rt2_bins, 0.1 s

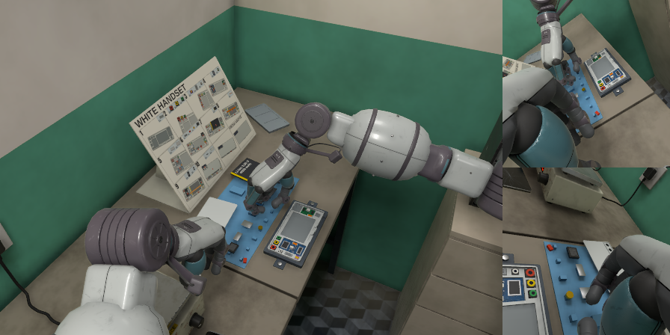R 658 -487 41, 2 5 -100, 58 81 5, 8, tips 24 38 133, 26 79 136, 9 54 93. L 641 -190 154, 0 0 -100, -2 100 0, 30, tips 21 -33 153, 30 -83 155, 6 -83 154. Base. Camera 368 145 786, 35 -66 -66, -88 -47 0

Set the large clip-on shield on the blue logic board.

0 132 132 128 128 130 142 238 128 128 128 128 128 128 128 128 128 128 128 128 128 128 128 190 128 128 128 128 128 128 128 128 128 128 128 128
